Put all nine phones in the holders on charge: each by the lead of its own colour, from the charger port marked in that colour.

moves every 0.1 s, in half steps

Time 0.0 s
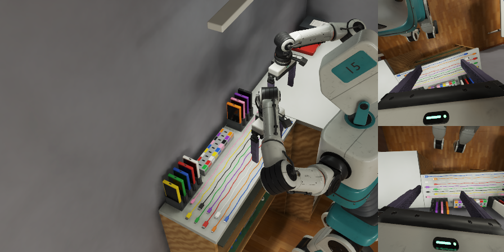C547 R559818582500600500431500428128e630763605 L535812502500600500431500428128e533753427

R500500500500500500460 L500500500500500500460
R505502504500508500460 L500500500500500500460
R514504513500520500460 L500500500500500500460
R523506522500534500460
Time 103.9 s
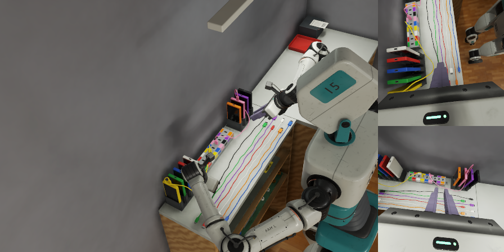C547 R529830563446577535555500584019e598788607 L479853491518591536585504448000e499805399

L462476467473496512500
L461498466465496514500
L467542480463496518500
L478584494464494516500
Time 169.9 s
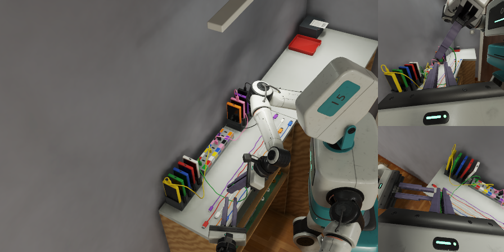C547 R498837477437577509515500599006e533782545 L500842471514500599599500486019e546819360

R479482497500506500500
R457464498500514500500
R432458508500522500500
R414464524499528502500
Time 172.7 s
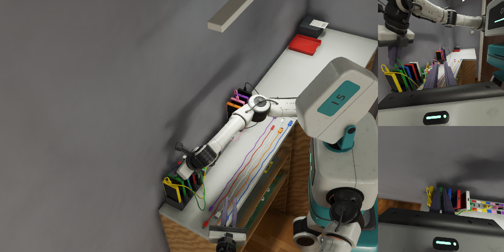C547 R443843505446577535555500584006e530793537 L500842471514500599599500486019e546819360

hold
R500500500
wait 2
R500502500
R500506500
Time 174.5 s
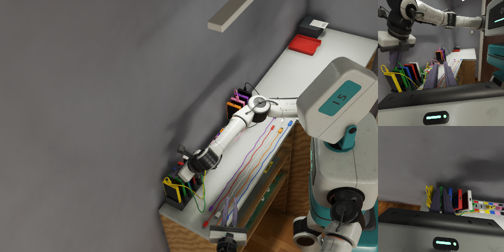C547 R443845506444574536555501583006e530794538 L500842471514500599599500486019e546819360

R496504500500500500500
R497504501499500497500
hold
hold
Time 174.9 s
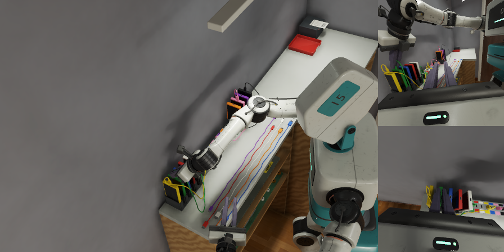C547 R443846505444575536555501583006e530794538 L500842471514500599599500486019e546819360

hold
hold
R500500500
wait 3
R498500499500500500510
R498500499500500500509
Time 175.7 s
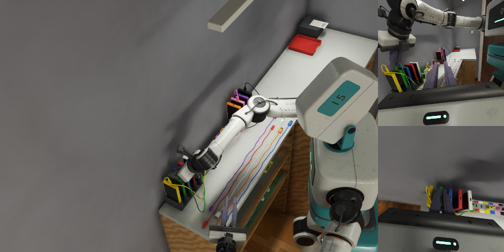C547 R443846506444575536555501583006e530794538 L500842471514500599599500486019e546819360

hold
hold
hold
hold
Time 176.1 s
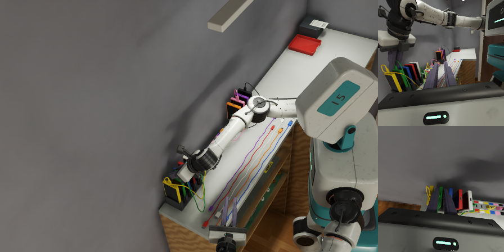C547 R443846505444575536555501583015e530794538 L500842471514500599599500486019e546819360

R502498501
R515482492
R531460481
R551440471500498500500
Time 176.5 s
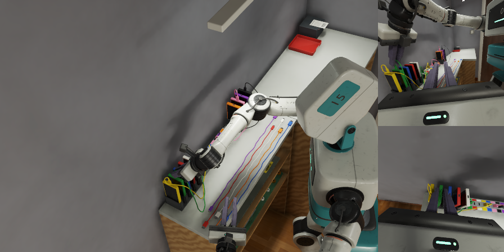C547 R447840503444575536555501584015e530792539 L500842471514500599599500486019e546819360

R567428465500496500505
R585440469501488498500
R601462477501478498500
R611478485500470496500
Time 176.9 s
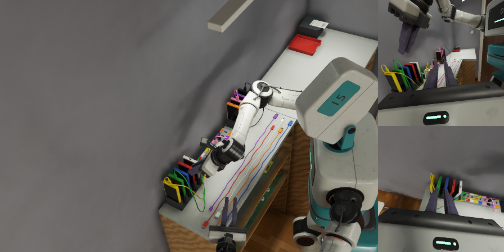C547 R467828496440575528544501590020e533782546 L500842471514500599599500486019e546819360

R616488488500466496500
R614492487500466496500
R609496489500468496500
R587496492502474496500
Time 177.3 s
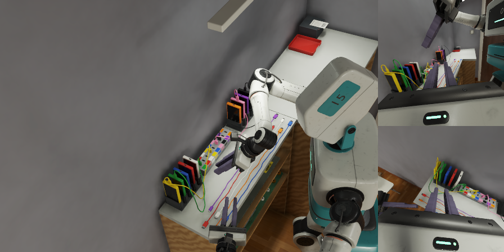C547 R488826494436575514523501597020e535779559 L500842471514500599599500486019e546819360

R560498495502482496500
R530500496
R510502498
hold
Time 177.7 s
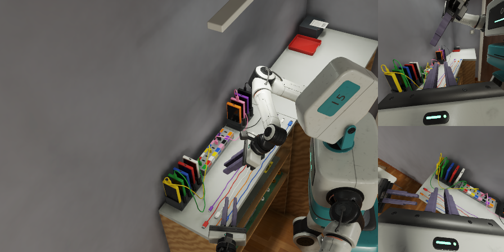C547 R496826493436576510515500599020e536778561 L500842471514500599599500486019e546819360

hold
hold
B500500493
B500500479
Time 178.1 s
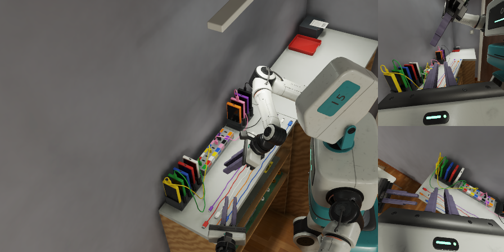C547 R496826494436576511517500599020e537778562 L499842472516500599599500484019e546819360

B500500462
R500500504 L500500504 B500500449
B500500439
B500500432
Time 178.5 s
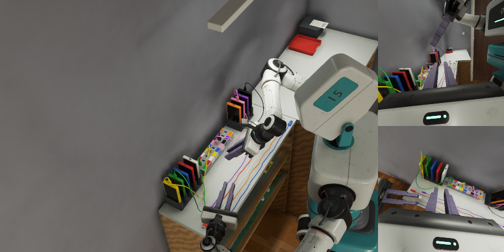C547 R500826513439576521532500595020e549778572 L499842490532500595595500468019e529819371

B500500430
B500500433
B500500439
B500500449
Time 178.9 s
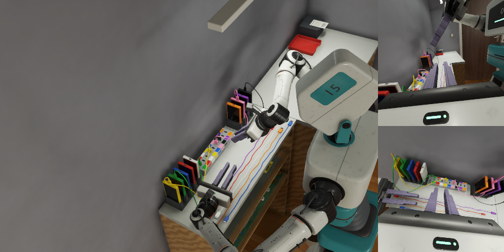C547 R508826534444576532550500587020e569778582 L503842512550500587587500450019e508819390

B500500463
B500500478
R499500497 L499500497
hold
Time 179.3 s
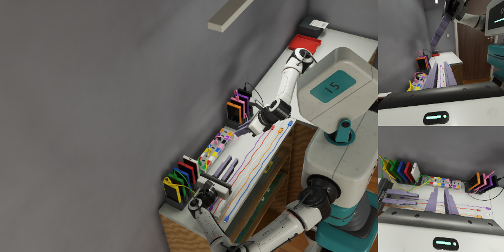C547 R511826539446576535555500584020e576778585 L505842518554500584584500446019e501819398

L499500497
hold
hold
hold
R515506525501488494504 L492496488489494504500
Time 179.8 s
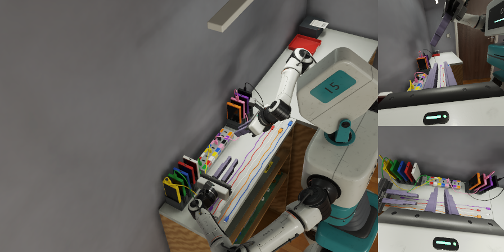C547 R511826539446576536555500584020e576778585 L505842517554500584584500446019e501819397

R531514552503476488500 L485492475478490510500
R550520578503466484500 L480488462465486513500
R558524593506458478500 L472486452457480516500
R564526600505454476500 L468484445452478517500
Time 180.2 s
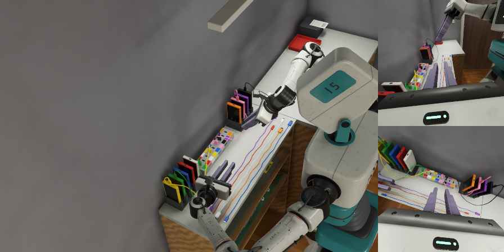C547 R521830555448582525533492594024e593784602 L500840510543525587590496456019e508810387

R565526603505452476500 L467484443450478518500
R566526606505452476500 L466484445450478518500
R566528606507452475500 L466486445450476518500
R566528606507452475500 L467486447450472517500
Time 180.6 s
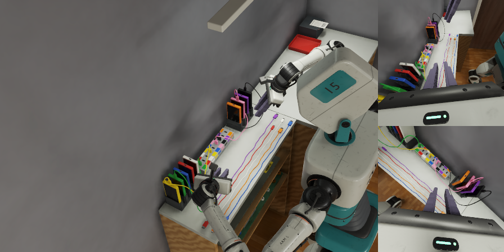C547 R533835574456589512500487599024e621795615 L494836499526556579596496471019e514805381

R566528606507452475500e592526512 L470486455453468516500
R566528606507452475500e575518504 L482486481464460512500
R566530606507450475500e555512499 L497488507474452508500
R564536605507450475500 L510490536488446503500
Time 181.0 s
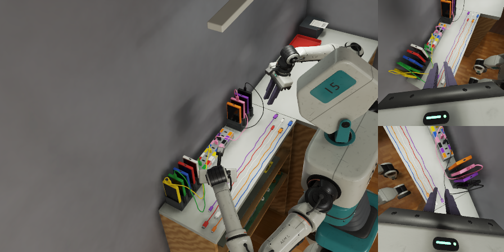C547 R550842600472596501458487590024e638800616 L489833493496580559600502503019e511802384

R560544599507450475500 L519492553499444502500
R552570584507448475500 L526494563504442500500e457460559
R540590565507448475500 L528494564507440499500
R532604550506454477500 L528494564506442501500
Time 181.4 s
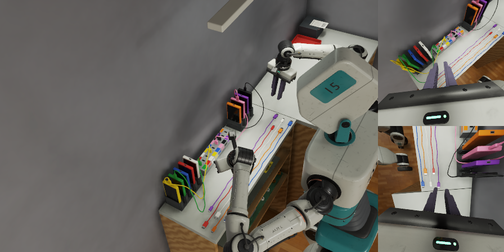C547 R561857618491600498426495567024e641804616 L494831505471580553589503545019e502793397

R521604536507464481500 L526494563506442501500
R511588518505480489500 L525494560507444499500
R504562506 L523494555507450499500
R500530500502498501500 L519496540506462501500
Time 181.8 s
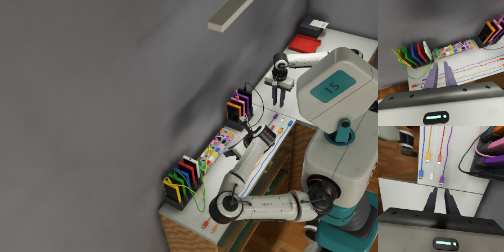C547 R564875623500600500415501553024e639809617 L500830518451578540565501576019e494780426

L512496526504474502500
L507498514e505480536
L502500505501496498500
R500500500
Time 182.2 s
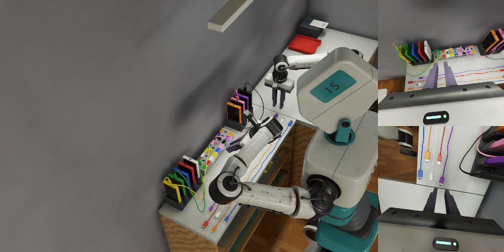C547 R564876623500600500415500553024e639809617 L502829522446577535555500584019e495776436

hold
hold
hold
R497518492500506500500
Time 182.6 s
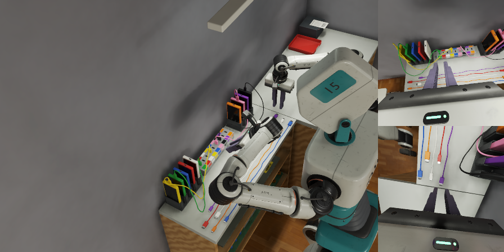C547 R564877623500600500415500553024e639809617 L502829522446577535555500584019e495776436

R492536483500512500500
R492542483498512499500
R494536489500508500500
R498532495
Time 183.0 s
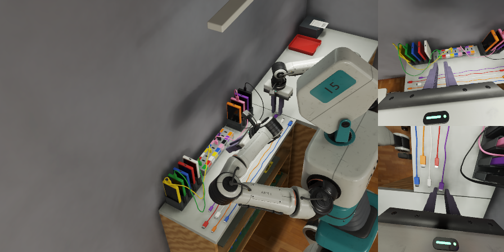C547 R563885620500600500420500559024e638811617 L502830522447577535555500584019e495776436

R500526496
R500516500
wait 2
R500498500500500500476
hold
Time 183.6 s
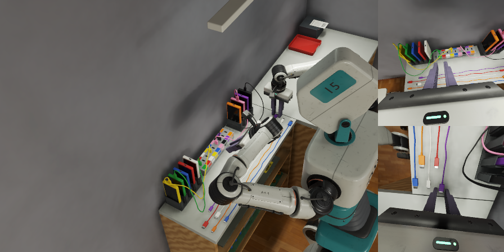C547 R563888619500600500419500559024e638813617 L502830522447577535555500584019e495776436

R500500500
hold
hold
hold
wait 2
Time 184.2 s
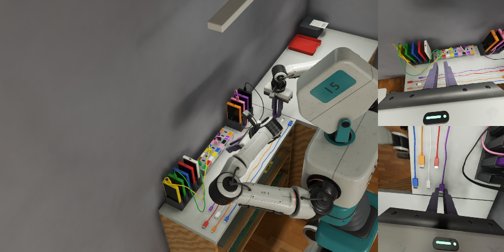C547 R563888619500600500419500559015e638813617 L502830522446577535555500584019e495776436

R500472500497500501500
R501440498496500503500e511478501
R502410492489500508500e524468500
R504394482478500514500
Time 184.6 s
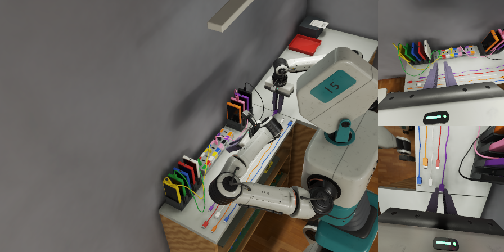C547 R563877619497600497419499559015e640809617 L501830522447577535555500584019e495776436

R499392469467500520500
R490404456460498525500
R473430439458498529500
R459458426455498530500
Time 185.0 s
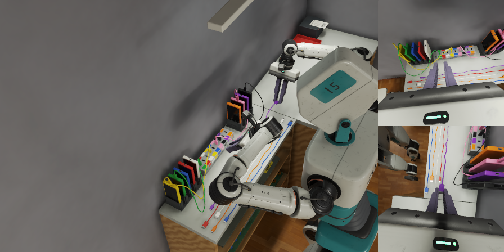C547 R561856609479593470419500558015e648806615 L502829522447577535555500584019e495776436

R455474417455498530500
R453478416454500532500
R451478415454500532500
R451478415454498532500 L504500502500500500506
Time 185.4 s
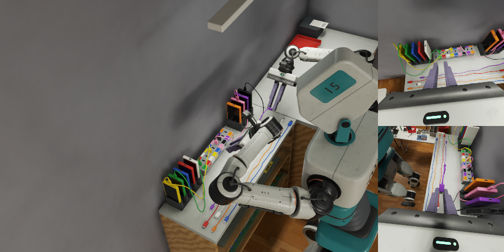C547 R550851591460571442418501557015e650810615 L502829522447577535555500584019e495776436

R451478415454498532500 L520500518
R453478416453498529500e491524500 L540496536
R453478416453498529500e484526501 L562494556
R453480416455500530500 L575492566
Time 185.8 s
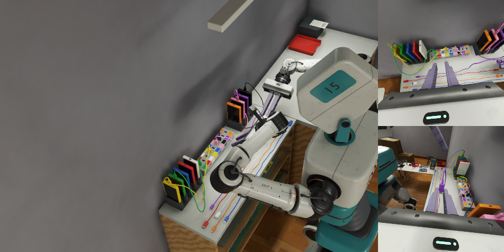C547 R540846573449537422417501555015e648815615 L510829529446577535555500584025e497773448

R457480422458500529500 L583492572
R461480431463500527500 L584490575
R471486449471500520500 L584492575
R481490465481500513500 L575496572
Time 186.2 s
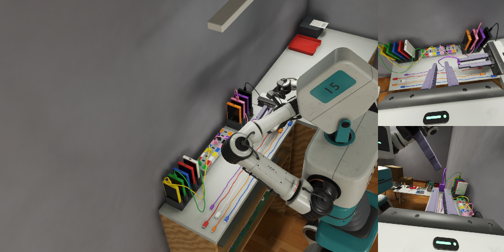C547 R531842558445505416416501555015e642825614 L528827545446577535554500584025e508768472

R492496483 L542516561
R498498495 L507534547e516512536
R498500499500500500500 L483538532502502501500
L478534519
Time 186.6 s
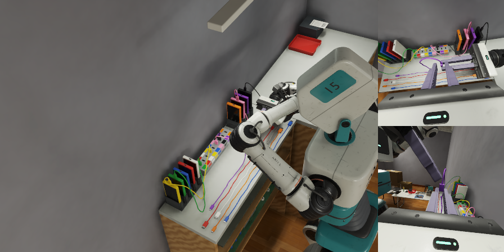C547 R530842556445500416416500555015e641827614 L532832555446577535554500584025e514769482

L481530513
L483524512
L489516506
L495504502500500500475
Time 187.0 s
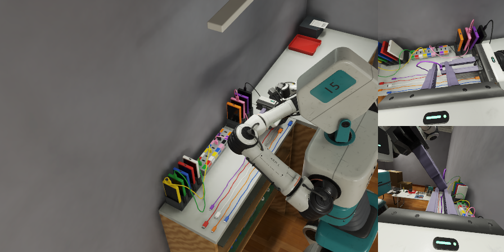C547 R530842556445500416416500555015e641827614 L529838558446576535555500584025e512773482

L500500500
hold
hold
hold
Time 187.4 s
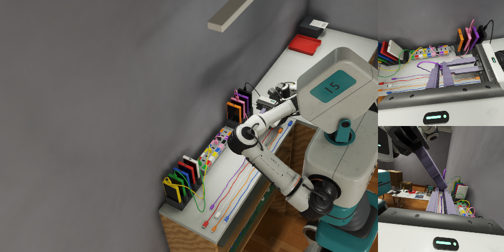C547 R530842556445500416416500555015e641827614 L529838558446576535555500584007e512773482

R500500500
hold
hold
R500500500500500500513
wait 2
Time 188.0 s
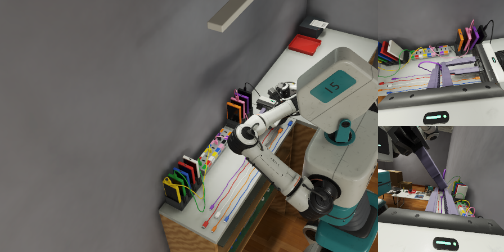C547 R530842556445500416416500555028e641827614 L529838558446576535555500584007e512773482

hold
R509500513
R526500539
R538498560505504494500 L492508507
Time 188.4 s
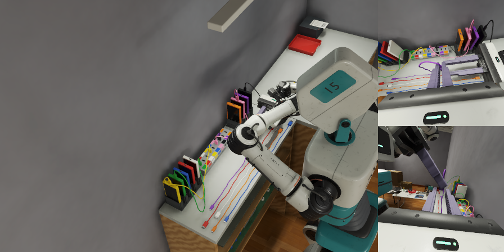C547 R533842560445500417417500555028e643826614 L529838558446576535555500584007e512773482

R542492566517510483500 L477520520
R540488561527516475500 L459536532
R537486553533520467500 L444552540
R534484546537522464500 L439562542
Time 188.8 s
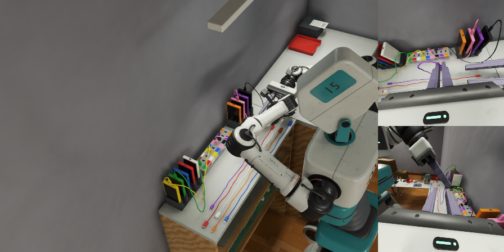C547 R541840572439520423422503563028e657814612 L522843563446577535555500584007e510778484

R532484546537522462500 L439562540
R532486546537524462500 L449552534
R533486548537524462500 L462538524
R532486546535524463500 L478522514
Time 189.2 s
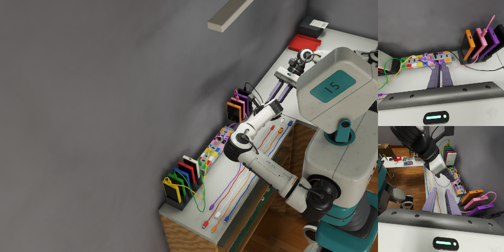C547 R548837581438556445436504576028e664808610 L510856571446577535555501584007e508786486

R529486542534522465500 L490508507
R524490538530518470500
R518492528521514479500
R510496516512508488500
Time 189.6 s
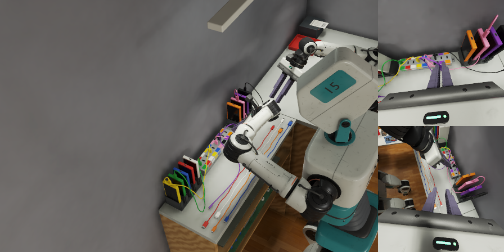C547 R554833591449581472449498586028e659806612 L508858572446577535555500584007e508787486

R504498506
hold
hold
hold
hold
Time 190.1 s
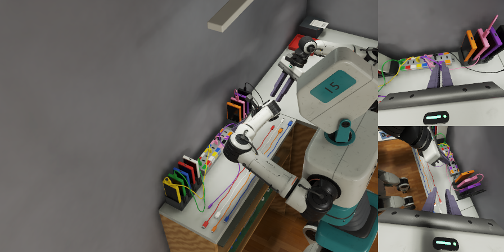C547 R555833592450583474450497587028e658805613 L508858572446576535555500584007e508787486

L476504518
L453512535
L447528539
L454540534
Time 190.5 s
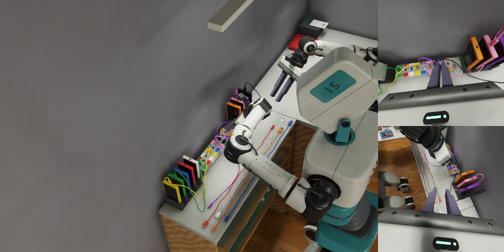C547 R555833592450583474450497587028e658805613 L499862579446577535555500584007e508791487

L465546523
L473546516
L480538510
L486528507e504510506
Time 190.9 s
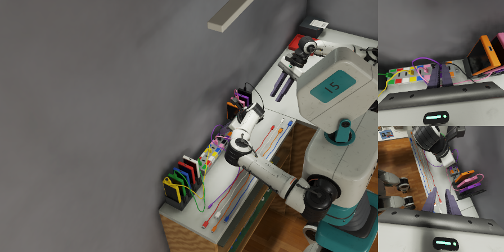C547 R555833592450583474450497587028e658805613 L493871582446577535555500584007e509798489

L494514504e502502501
L499504502
hold
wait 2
L500502500
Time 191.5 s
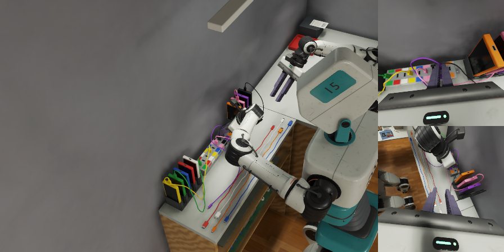C547 R555833592450583474450497587028e658806613 L493872583446576535555500584007e509798490

L500506500
L500510500
L500512500
L502512501
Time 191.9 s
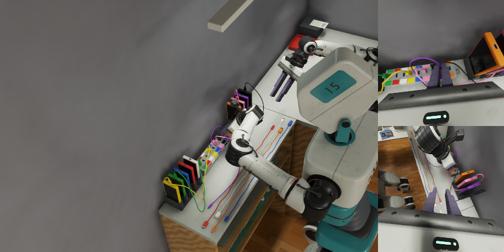C547 R555833592450583474450497587028e658806613 L493873583446576535555500584007e509799490

L503516499
L503518499
L504520497
L504522497
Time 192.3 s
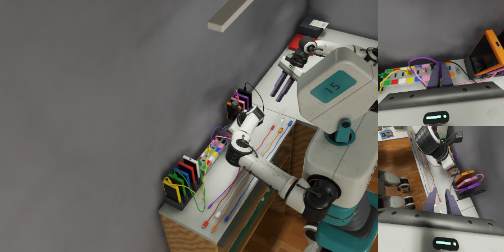C547 R555833592450583474450497587028e658806613 L493874583445576536555500584007e509800490

L505522498
L505526498
L506530496
L506536496
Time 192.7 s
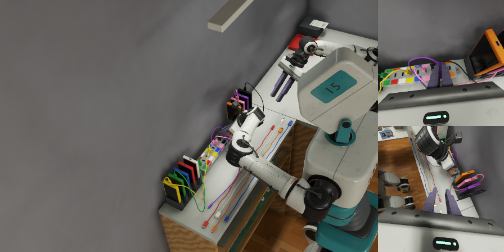C547 R555833591450583474450497587028e658806613 L493874583444575536555500584007e509800491

L507540494
L509544495
L496504503498500499500
hold
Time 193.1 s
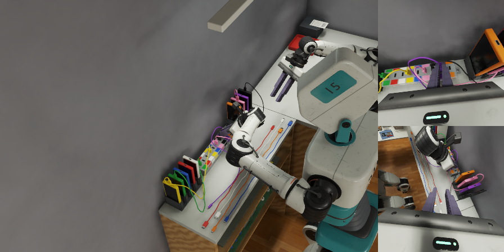C547 R555834592450583474450497587028e658806613 L493875583444574536555501584007e509800491

L499502502
hold
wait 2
L499502502501500498510
L499502502501500498509
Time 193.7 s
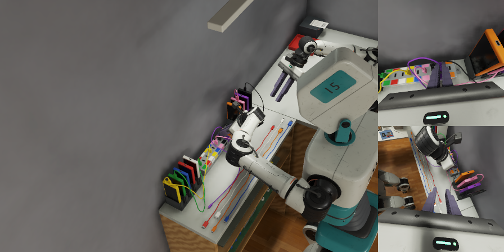C547 R555833592450583474450497587028e658806613 L493875583444575536555501584007e509800491

hold
hold
R495500496500506500492 L509488495
R487498485499516502500 L525466483
